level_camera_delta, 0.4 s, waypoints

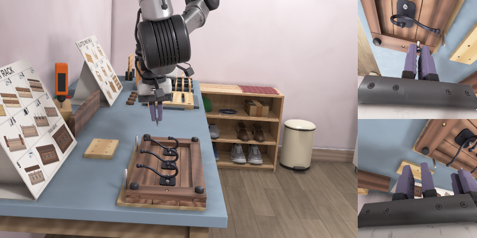R -51 301 1413, -13 98 -12, 64 -1 -77, 15. L -44 332 1296, 12 99 10, -99 12 1, 8. Base. Camera 462, 2 25 97, 100 -6 0

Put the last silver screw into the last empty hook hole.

R508496528514500485500 L544544516489500513492
